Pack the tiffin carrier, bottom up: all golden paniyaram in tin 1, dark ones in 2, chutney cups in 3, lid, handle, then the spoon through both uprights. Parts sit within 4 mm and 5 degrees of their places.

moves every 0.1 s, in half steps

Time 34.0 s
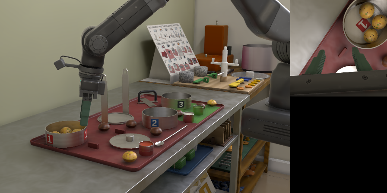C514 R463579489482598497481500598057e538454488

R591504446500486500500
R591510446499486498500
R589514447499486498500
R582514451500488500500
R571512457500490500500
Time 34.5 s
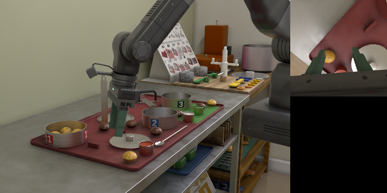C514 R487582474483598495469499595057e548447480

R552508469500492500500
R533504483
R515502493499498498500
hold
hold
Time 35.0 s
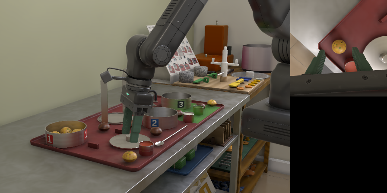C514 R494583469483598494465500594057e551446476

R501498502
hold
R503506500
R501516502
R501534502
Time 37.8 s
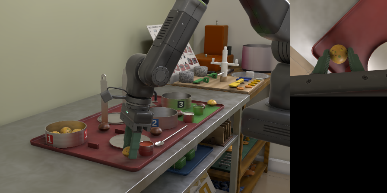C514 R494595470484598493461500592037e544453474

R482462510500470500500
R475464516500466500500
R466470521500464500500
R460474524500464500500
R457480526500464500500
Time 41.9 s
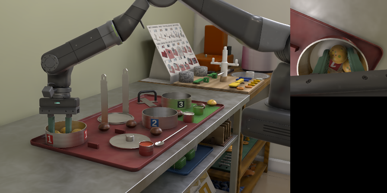C514 R441597501499599483400500506037e517486500

R501498502498502501500
hold
R503498500
hold
hold
hold
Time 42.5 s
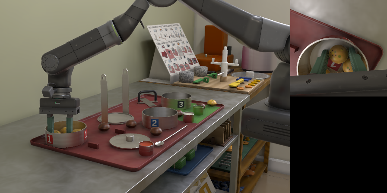C514 R441598501499598482400500507043e517486500

R503484500
R503468500
R503448500
R504434502500500500514
R515432511500502500500
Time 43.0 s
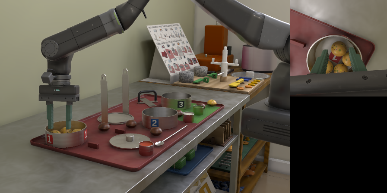C514 R441586501498598482400499507043e520480500

R529442522500506500500
R551450538500508500500
R568456552500508500500
R580464563500508500500
R586474566502508499500
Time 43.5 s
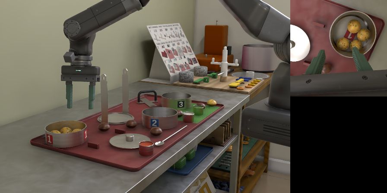C514 R455575512497598482401499514057e530462506

R587480568502508499500
R588484569500508500500
R588488569500508500500
R590490568502508499500
R590492568500506497500
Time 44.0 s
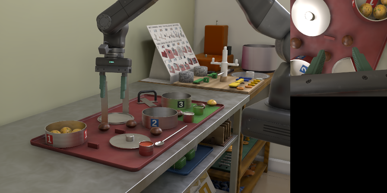C514 R481571533496598483402499522057e543448516

R588494569499506498500
R588498569500508500500
R590498568500508500500
R590500568502508499500
R588502569502508499500
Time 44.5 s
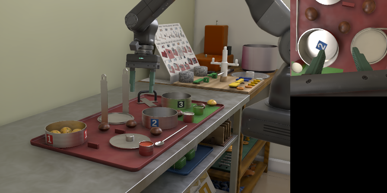C514 R504571552495598483404500529057e554441527

R588504569500506500500
R588506569500506500500
R588508569502508499500
R588508566502508499500
R588510566500508500500
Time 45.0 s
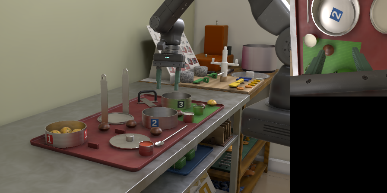C514 R526573569494598483406500535057e563438539

R587514568500508500500
R587516568502508499500
R588516566502508499500
R587516568502506499500
R586518566502506499500
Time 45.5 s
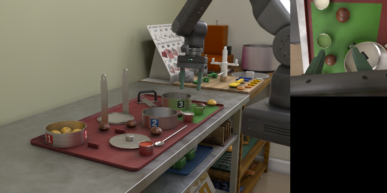C514 R552578589492598484409500542057e573439554

R586518566500508500500
R586516566500508500500
R580514563502506499500
R570514554502506499500
R551510538
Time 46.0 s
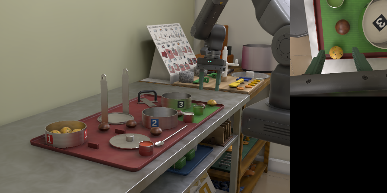C514 R572583606491598484412500548057e583444568

R532506522502502499500
R515502508502502499500
hold
hold
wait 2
R497498497
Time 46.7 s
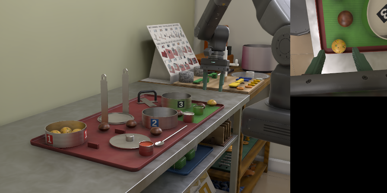C514 R575583608492598485413500548057e586445570

hold
R499498496
hold
hold
hold
R502506499
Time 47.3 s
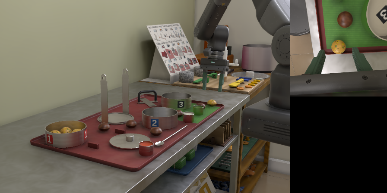C514 R575583608492598485413500548057e585445570

R502516499
R500532497
R499546498
R499552498
R500550497
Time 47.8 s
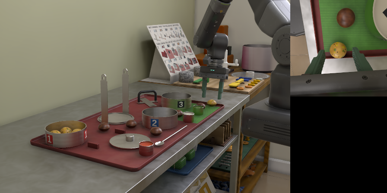C514 R575593608492598485412500548057e582451576

R500538497
R502522499
R502508499
R500502497
hold
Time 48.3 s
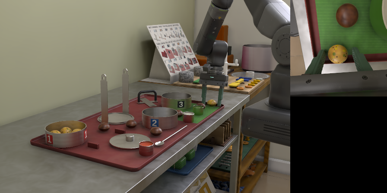C514 R575599608492598485412500548057e581456580

R500498497500500500482
hold
hold
hold
R502498499500500500497
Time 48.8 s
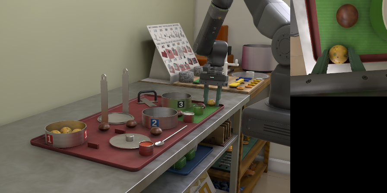C514 R575599608492598485412500548039e581456580

hold
hold
hold
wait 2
R500486497
R499472496500498500500
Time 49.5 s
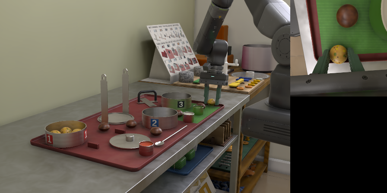C514 R575597608492598485412500548037e581455579

R491460489500492500500
R479454479500486500500
R458452463500480500500
R440456446500476500500
R427464433500474500500
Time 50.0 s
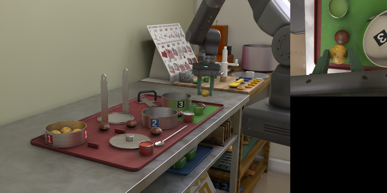C514 R564586598494598484406500533037e578446568

R422470430500474500500
R419476430500476500500
R419482430500476500500
R419484427498476501500
R419486427498476501500
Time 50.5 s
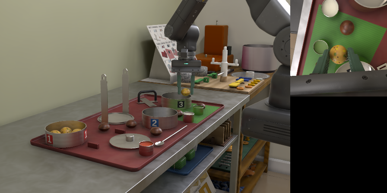C514 R542580579499598483401501510037e567442551

R418488428500476503500
R418488428500478500500
R419490430500478500500
R419492430498478501500
R419492427498478501500
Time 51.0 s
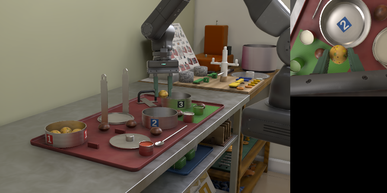C514 R519578560503598483401501489037e556442536

R419492427498478501500
R419492430498476501500
R419492430501476502500
R419494430500478500500
R420494429498478501500
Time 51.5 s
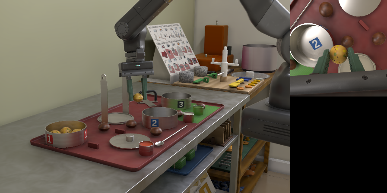C514 R497576541506599484406501467037e546446523

R419494430498478501500
R419496430498478501500
R419498430498478501500
R419500430501476502500
R419502430501476502500
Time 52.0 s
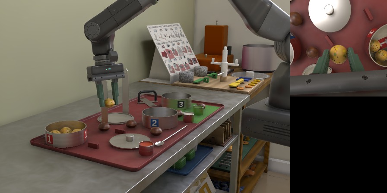C514 R474576521510599486415501447037e536455511

R419504430498478501500
R420510431498478501500
R424516433498476501500
R435524442498476501500
R448532455498480501500
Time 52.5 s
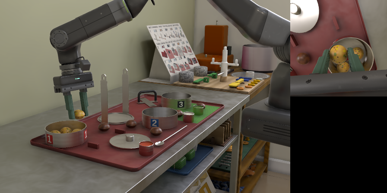C514 R454581504513598488429500430037e525471501

R468540472501484502500
R487546485501490502500
R501552492498496501500
R507552496
R507544499
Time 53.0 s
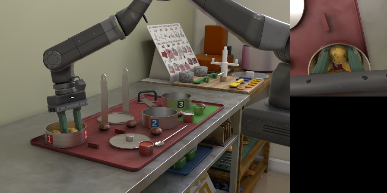C514 R451595500513598488433500426037e519482497

R503530500501500502506
R501514502
hold
R503498500
hold
hold
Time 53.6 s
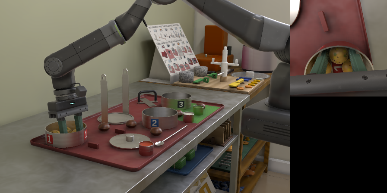C514 R451598500513599489433500426043e518484497

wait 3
R503496503
hold
R504498502
hold
hold
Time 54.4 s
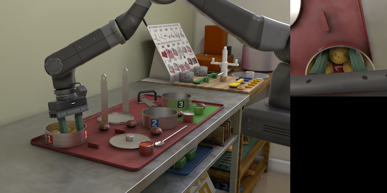C514 R451598501513599489433500426043e518484497

hold
R502484499
R502468499
R503452500500504500500
R503444503500510500473
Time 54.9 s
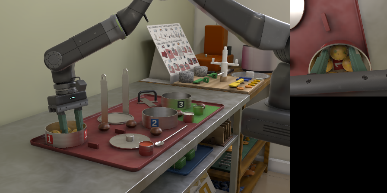C514 R451592500513599489432500426043e520481497

R503454503503520503500
R504472502504530505500
R507484502505538503500
R510486505507540505500
R511486507507538505500
